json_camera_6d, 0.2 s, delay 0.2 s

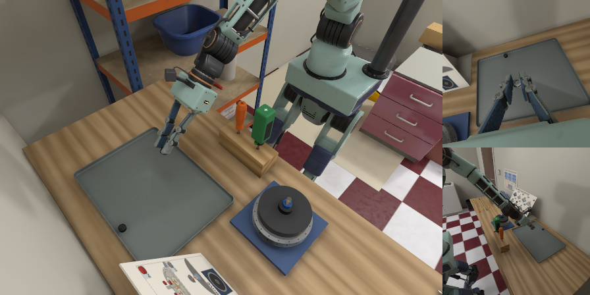R -147 -10 707, -52 83 23, -69 -56 45, 18. Base. Camera 697, 2 -64 -77
{"arm": {"position": [-0.147, -0.010, 0.707], "rotation": [-0.504, -0.074, -0.860, -0.693, -0.560, 0.454], "gripper": 0.018}, "base": [0.000, 0.000, 0.000]}

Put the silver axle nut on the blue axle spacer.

{"arm": {"position": [-0.093, 0.033, 0.637], "rotation": [-0.533, -0.113, -0.839, -0.639, -0.596, 0.486], "gripper": 0.000}, "base": [0.000, 0.000, 0.000]}
